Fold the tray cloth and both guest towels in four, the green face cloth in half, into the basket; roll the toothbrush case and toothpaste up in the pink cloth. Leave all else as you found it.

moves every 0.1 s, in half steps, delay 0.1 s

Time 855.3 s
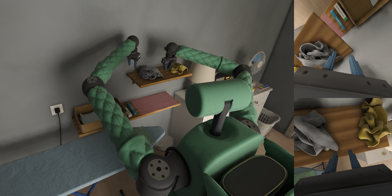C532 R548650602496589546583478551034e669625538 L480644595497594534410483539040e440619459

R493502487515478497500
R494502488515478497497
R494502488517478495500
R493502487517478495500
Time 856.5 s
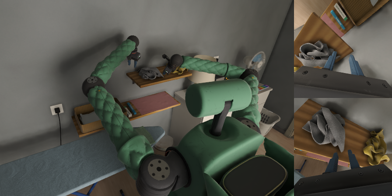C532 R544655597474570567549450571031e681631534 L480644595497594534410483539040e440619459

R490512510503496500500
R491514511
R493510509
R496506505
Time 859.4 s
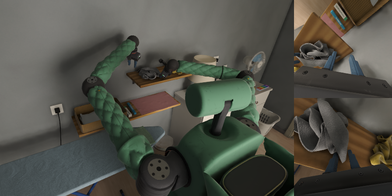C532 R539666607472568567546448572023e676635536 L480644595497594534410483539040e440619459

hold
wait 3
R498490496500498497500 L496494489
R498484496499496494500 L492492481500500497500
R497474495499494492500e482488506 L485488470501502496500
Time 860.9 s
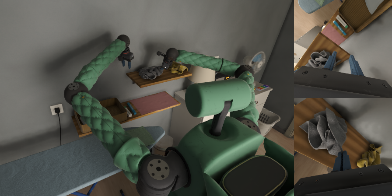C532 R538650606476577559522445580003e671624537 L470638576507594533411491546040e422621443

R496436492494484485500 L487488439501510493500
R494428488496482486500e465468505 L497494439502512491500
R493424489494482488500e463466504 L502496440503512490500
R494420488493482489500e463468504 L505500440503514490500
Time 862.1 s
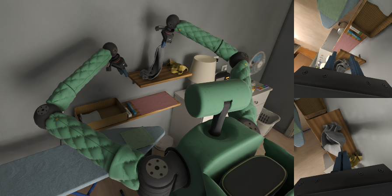C532 R535604601478590539474456586003e657603535 L471638539536587534427503569040e398635414

R520462452496488492500 L530508450509514489500
R525470446496488492500 L531508451510514487500
R526476442496490492500 L535510453512516489500
R526476439498490493500 L533510455512516489500e489540478
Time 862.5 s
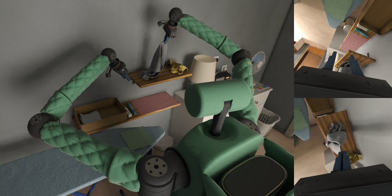C532 R540595592480592534463460584003e659598533 L477640528546582535436503577040e394643407

R527476437497490495500 L535510456512516489500
R529478438495490493500 L532510457512514489500
R527482440495492493500e509492495 L531508461510512490500
R526490444495494493500 L529508467506508492500
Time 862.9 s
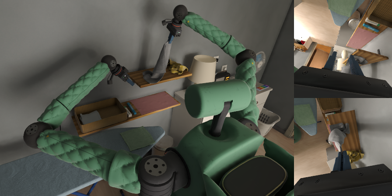C532 R546591578482594531455465582003e665597530 L485643518557573536446501584040e390652400

R530496447494496495500 L527506473504506495500
R531504451494498495500 L524508476
R531506451494500495500 L523506480
R530508452492500497500 L524504483
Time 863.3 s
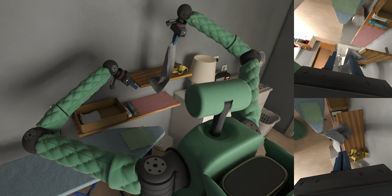C532 R552591568485595527452469582003e670597528 L490645514561571536449500586040e390654398

R531508451491500495500e517506495 L522504485
R530508450491500495500e521494486 L521506483
R529506451492500497500e522486482 L521506481
R529506451494500495500e520494488 L521504481501500498500
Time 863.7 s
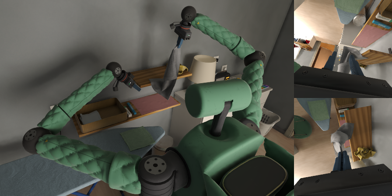C532 R559593558488597522451475584003e676597526 L495647511561571536449500586040e390654398

R529506451494500495500e515502494 L519502482
R526508457492500497500 L517504485
R521508463492500497500 L514504488
R516504474 L512502492
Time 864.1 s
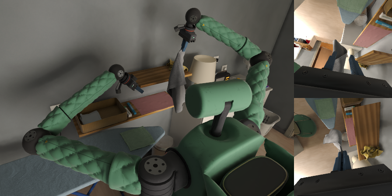C532 R566596548490598517451480585003e683598522 L500648507561570536449500586040e390655398

R509500482 L509500492
R503498487498498499500
R499496492 L499498494
hold
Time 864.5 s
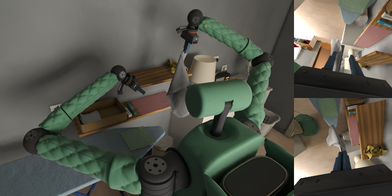C532 R568597545491598516450482585003e685598522 L502649506561571536449500586040e390655398

hold
hold
hold
hold
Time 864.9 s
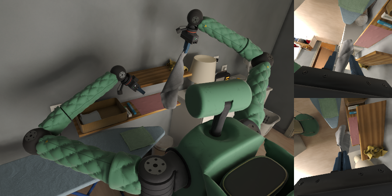C532 R567597545491598515450482585003e684598522 L501649506561570536449500586040e390655398

hold
hold
hold
hold
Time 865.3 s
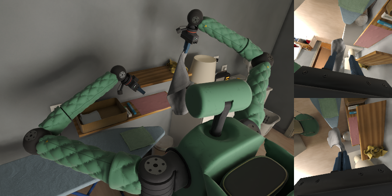C532 R568597545491598515450482585003e684598522 L501649506561571536449500586040e390655398

hold
hold
hold
hold
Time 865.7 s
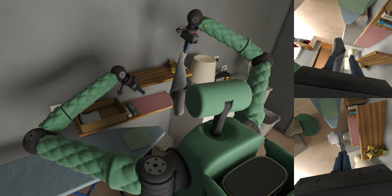C532 R568597545491598515450482585003e684598522 L501649506561571536449500586040e390655398

hold
hold
hold
hold
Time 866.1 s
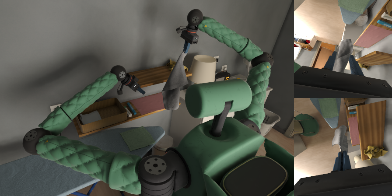C532 R568597545491598515450482585003e684598522 L501649506561571536449500586040e390655398

hold
hold
hold
hold
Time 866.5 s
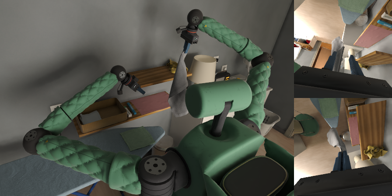C532 R568597545491598515450482585003e684598522 L501649506561571536449500586040e390655398

hold
hold
hold
hold
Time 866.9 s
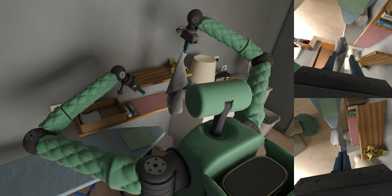C532 R568597545491598515450482585003e684598522 L501649506561571536449500586040e390655398

hold
hold
hold
hold
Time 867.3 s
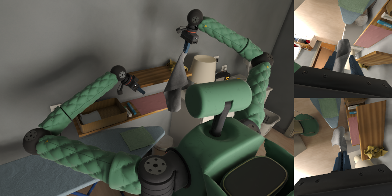C532 R568597545491598515450482585003e684598522 L501649506561571536449500586040e390655398

hold
hold
hold
hold
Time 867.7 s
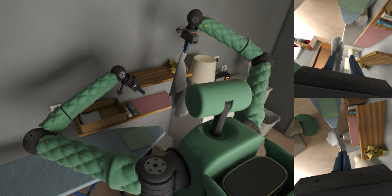C532 R568597545491598515450482585003e684598522 L501649506561571536449500586040e390655398

hold
hold
hold
hold
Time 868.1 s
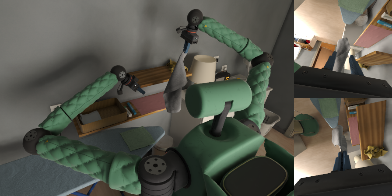C532 R568597545491598515450482585003e684598522 L501649506561571536449500586040e390655398

hold
hold
hold
hold
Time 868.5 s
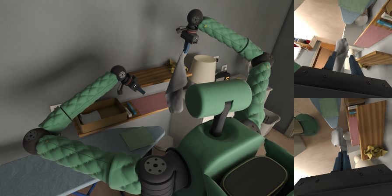C532 R568597545491598515450482585003e684598522 L501649506561571536449500586040e390655398

hold
hold
hold
hold
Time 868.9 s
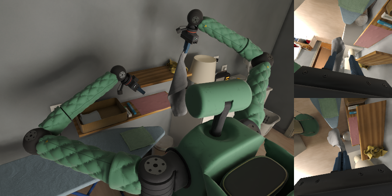C532 R568597545491598515450482585003e684598522 L501649506561571536449500586040e390655398

hold
hold
hold
hold
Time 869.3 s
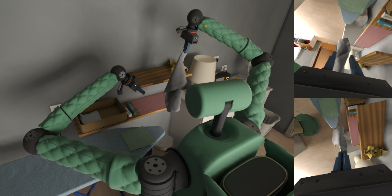C532 R568597545491598515450482585003e684598522 L501649506561571536449500586040e390655398

hold
hold
hold
hold
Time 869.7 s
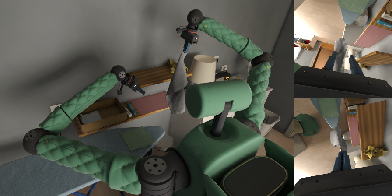C532 R568597545491598515450482585003e684598522 L501649506561571536449500586040e390655398

hold
hold
hold
hold
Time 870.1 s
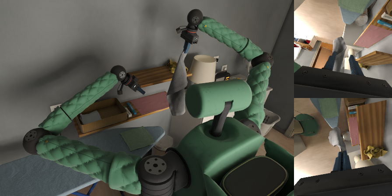C532 R568597545491598515450482585003e684598522 L501649506561571536449500586040e390655398

hold
hold
hold
hold
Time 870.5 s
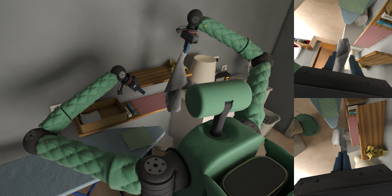C532 R568597545491598515450482585003e684598522 L501649506561571536449500586040e390655398

hold
hold
hold
hold
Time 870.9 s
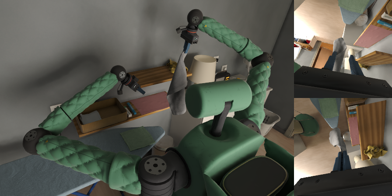C532 R568597545491598515450482585003e684598522 L501649506561571536449500586040e390655398

hold
hold
hold
hold
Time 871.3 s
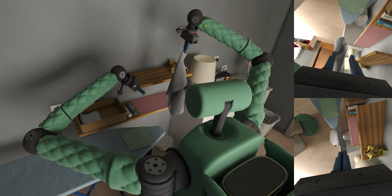C532 R568597545491598515450482585003e684598522 L501649506561571536449500586040e390655398

hold
hold
hold
hold
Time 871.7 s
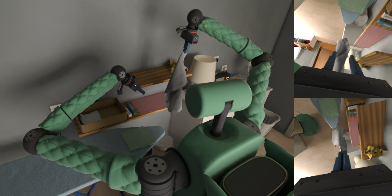C532 R568597545491598515450482585003e684598522 L501649506561571536449500586040e390655398

hold
hold
hold
hold
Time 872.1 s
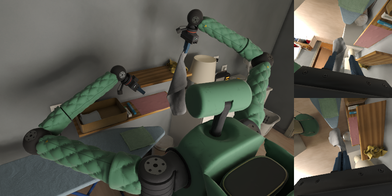C532 R568597545491598515450482585003e684598522 L501649506561571536449500586040e390655398

hold
hold
hold
hold
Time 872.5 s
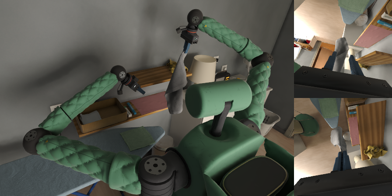C532 R568597545491598515450482585003e684598522 L501649506561571536449500586040e390655398

hold
hold
hold
hold
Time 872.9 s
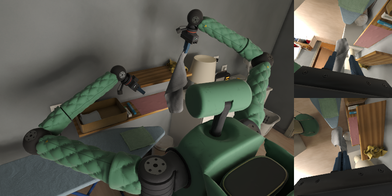C532 R568597545491598515450482585003e684598522 L501649506561571536449500586040e390655398

hold
hold
hold
hold
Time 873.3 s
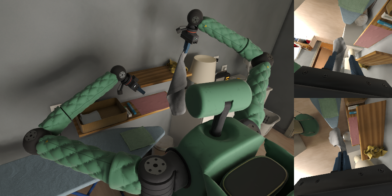C532 R568597545491598515450482585003e684598522 L501649506561571536449500586040e390655398

hold
hold
hold
hold
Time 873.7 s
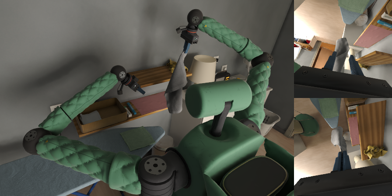C532 R568597545491598515450482585003e684598522 L501649506561571536449500586040e390655398

hold
hold
hold
hold
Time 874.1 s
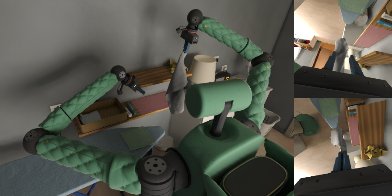C532 R568597545491598515450482585003e684598522 L501649506561571536449500586040e390655398

hold
hold
hold
hold
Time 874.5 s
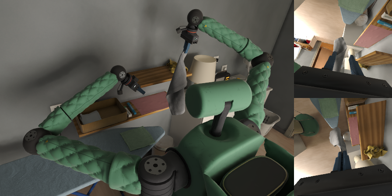C532 R568597545491598515450482585003e684598522 L501649506561571536449500586040e390655398

hold
hold
hold
hold
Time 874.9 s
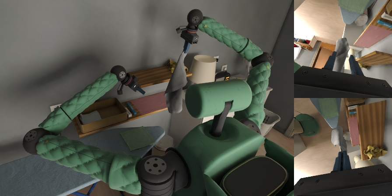C532 R568597545491598515450482585003e684598522 L501649506561571536449500586040e390655398

hold
hold
hold
hold
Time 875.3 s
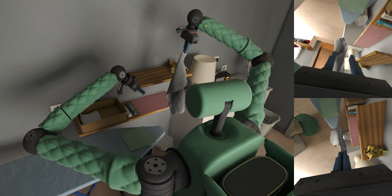C532 R568597545491598515450482585003e684598522 L501649506561571536449500586040e390655398

hold
hold
hold
hold
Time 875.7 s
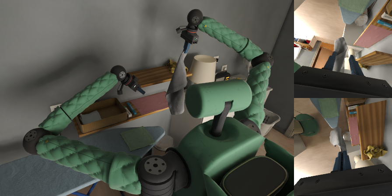C532 R568597545491598515450482585003e684598522 L501649506561571536449500586040e390655398

hold
hold
R499496494500506500500 L504498495501498498500
R499496494497510500500 L509500495501494498500e502500504
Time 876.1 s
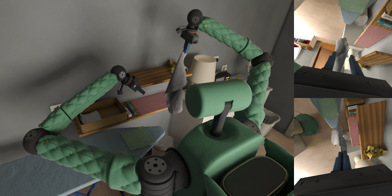C532 R568597545491598515450482585003e684598522 L501649506561571536449500586040e390655398

R499496494497512500500 L515500494504492498500e500496500
R500496497497516500500 L518500494504490498500e498500499
R500496497499520502500e495480493 L520502491505488497500e502506501
R501498496498522503500e498476486 L522506492504486495500
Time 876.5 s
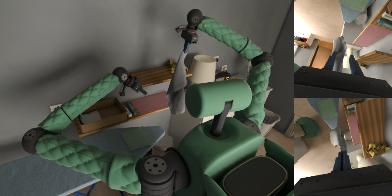C532 R568596545492599515458484589003e684597522 L504650506560569541444499583040e390654398

R499494494496524502500 L525504492504484495500
R498494496496526502500 L527500491507484495503
R500498497496526502500 L527504491507484495500
R500496497496526502500 L526506493505484497500
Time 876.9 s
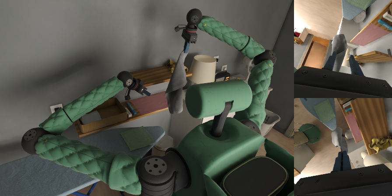C532 R568597545493599513477486596003e685594519 L511651505556565551434498575043e390654398

R500496497497526500500e489490501 L525504492505484497500
R499496494499526502500 L526504490505484494500
R499496494498524503500 L526504490505484494500
R498496496496526502500 L526504490507484495500
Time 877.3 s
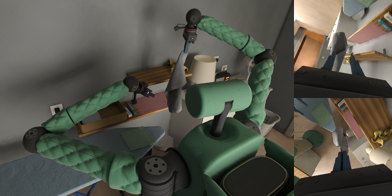C532 R568597545495599512496488599003e685592518 L516653504552561560425498566043e391654400

R500496497496526502500 L525504492505484497500
R498496496496526502500 L525504492505484497500
R498496496496524502500 L526504490505484497500
R499496494499524502500e492490501 L526504490507484495500
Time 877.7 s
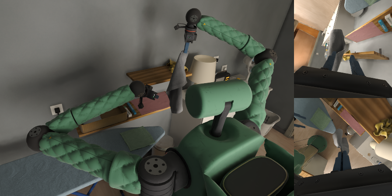C532 R568597546495599510515491598003e684591518 L522654503546557569418498557043e393656405

R499496494499526502500 L526504490507484495500
R499494494496526502500 L526504490505486497503
R498496496496526502500 L523504493505486497500
R498496496496526502500 L527504496505484497500
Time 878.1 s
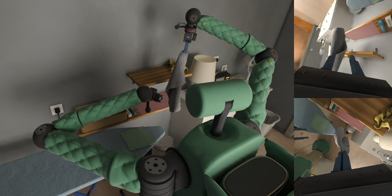C532 R568596545496600509531493595003e685590517 L527656501540553575412498548043e395658410

R498498496497526500500 L527504496505484497500
R500496497497526500500 L528502497505486497500e522514540
R499496494499524502500 L525502497507488498500e526512538
R499496494499524502500 L527502498506488499500e528512542
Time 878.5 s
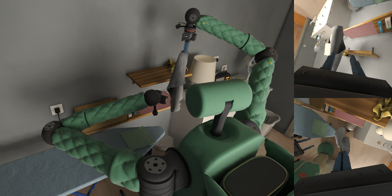C532 R568597546497600507549496587003e684589517 L533657501532549581407499537046e400661419

R499496494498526499500 L527502498506486499500
R498496496498526499500 L527502501507486498500
R498496496497526500500e487492500 L524502502507488498500
R498496496497526500500 L526502500506488499500
